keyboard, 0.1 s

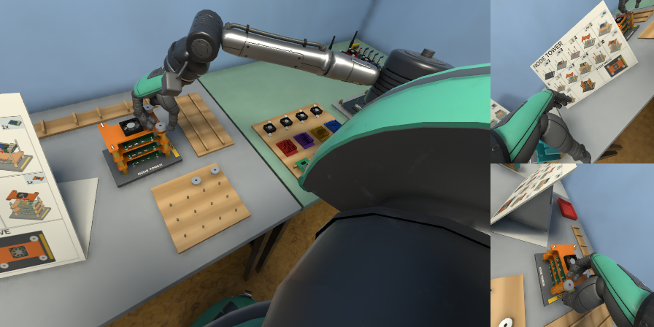R -151 359 386, 0 100 1, -98 0 19, 29, tips 16 25 125, 24 69 125, 6 69 125, -10 40 60, -22 40 54. L -495 271 -116, 0 100 0, 29 0 -96, 96, tips 15 12 123, 21 -106 124, 4 -106 125, -13 -107 122, -28 -104 102. Base. Head -46 46. Camera 484, 7 78 62, 100 -9 0

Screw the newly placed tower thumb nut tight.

R> q11 little 0 -1 2
